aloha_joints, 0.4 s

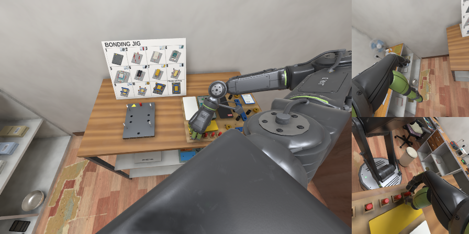R joints 62 90 -95 126 111 -55 -87, 224 -288 41, 0 -1 -100, -27 96 -1, 21, tips 15 29 125, 24 65 125, 6 65 125, -10 40 66, -21 39 60. L joints 126 70 -74 100 92 -105 31, 401 369 478, 0 0 -100, -100 0 0, 96, tips 15 12 123, 21 -106 124, 4 -106 125, -13 -107 122, -28 -104 102. Torso joints 425. Base. Head -37 56. Camera 78 -42 581, 45 -33 -83, -60 -80 0
[2.192, 1.221, -1.287, 1.753, 1.611, -1.831, 0.536, 1.00, 0.015, 0.012, 0.123, 0.021, -0.106, 0.124, 0.004, -0.106, 0.125, -0.013, -0.107, 0.122, -0.028, -0.104, 0.102, 1.087, 1.575, -1.659, 2.191, 1.940, -0.958, -1.522, 0.22, 0.015, 0.029, 0.125, 0.024, 0.065, 0.125, 0.006, 0.065, 0.125, -0.010, 0.040, 0.066, -0.021, 0.039, 0.060, 0.425, 0.000, 0.000, 0.000, -0.638, 0.981]

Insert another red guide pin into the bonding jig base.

[2.192, 1.221, -1.287, 1.753, 1.611, -1.831, 0.536, 1.00, 0.015, 0.012, 0.123, 0.021, -0.106, 0.124, 0.004, -0.106, 0.125, -0.013, -0.107, 0.122, -0.028, -0.104, 0.102, 1.087, 1.575, -1.659, 2.192, 1.940, -0.958, -1.522, 0.04, 0.015, 0.038, 0.125, 0.024, 0.056, 0.125, 0.006, 0.056, 0.126, -0.010, 0.040, 0.065, -0.021, 0.039, 0.060, 0.425, 0.000, 0.000, 0.000, -0.637, 0.981]
